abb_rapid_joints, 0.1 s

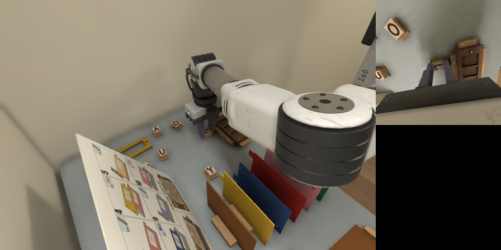R joints -3 98 103 113 88 75 -18, 519 -358 823, 0 0 -100, -100 2 0, 26. Torso joints 617. Base. Camera 812 63 1350, -34 -63 -70, -83 55 -8
MoveAbsJ [-2.8,98.0,103.3,113.0,87.7,74.6,-17.8], vmax, fine, tool0;
g_MoveTo 25.7;
Set_torso [617.3];
Set_base [0.0,0.0,0.0];

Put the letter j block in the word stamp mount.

MoveAbsJ [-2.7,98.5,102.3,113.0,86.8,75.3,-12.0], vmax, fine, tool0;
g_MoveTo 0.0;
